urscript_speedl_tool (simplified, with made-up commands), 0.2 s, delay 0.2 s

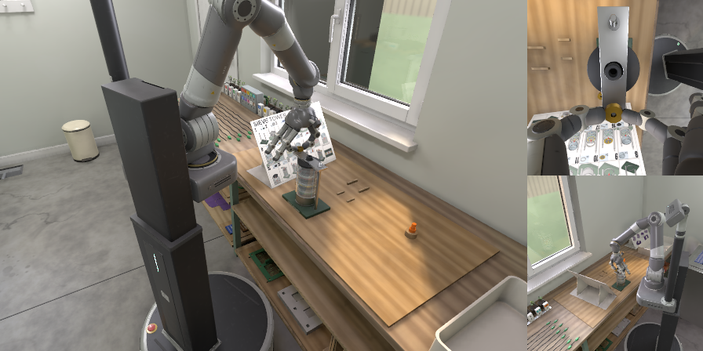R 136 552 1065, 0 100 0, -89 0 -46, 22, tips 0 -26 157, 30 119 162, 0 20 159, -30 119 161. Base. Camera 780, 0 53 85, 100 0 0

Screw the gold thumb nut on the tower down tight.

speedl(in_tool([-0.003, -0.003, -0.002, 0.00, 0.00, 2.08]), a=5)
rq_move(243)
set_thumb([0.000, 0.014, -0.006])
set_index([0.000, -0.008, 0.008])
set_middle([0.000, -0.022, -0.012])
set_ring([0.000, -0.021, 0.014])
set_base([0.000, 0.000, 0.00])
